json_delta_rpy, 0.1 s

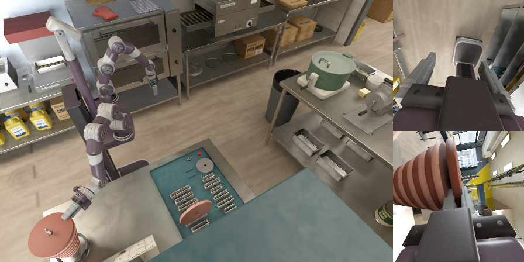R -329 -617 281, -83 -55 -5, -4 -2 100, 16. L 396 186 230, 0 0 -100, 0 -100 0, 94. Base. Camera 35 -1292 1398, 30 60 -75, 89 -45 0

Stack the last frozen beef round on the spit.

{"right": {"position": {"x": 0.3, "y": 0.0, "z": -0.3}, "rotation": {"roll": 0.5, "pitch": -0.1, "yaw": 0.1}, "grip": 0.27}}
